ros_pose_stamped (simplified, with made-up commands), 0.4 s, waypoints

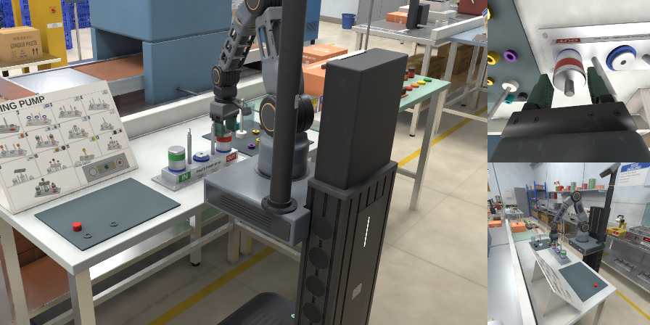R 377 -94 106, 0 0 -100, -13 99 0, 59. Base. Camera -704 1056 730, 59 -69 -43, -75 -66 4
pose: {position: {x: 0.3772, y: -0.0941, z: 0.1059}, orientation: {x: -0.064, y: 0.998, z: 0.000, w: 0.002}}
gripper: {position: 0.0587}
base: {forward: 0.0000, left: 0.0000, turn_left: 0.000}

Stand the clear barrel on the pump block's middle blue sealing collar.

pose: {position: {x: 0.3772, y: -0.0936, z: 0.1218}, orientation: {x: -0.062, y: 0.998, z: 0.000, w: 0.002}}
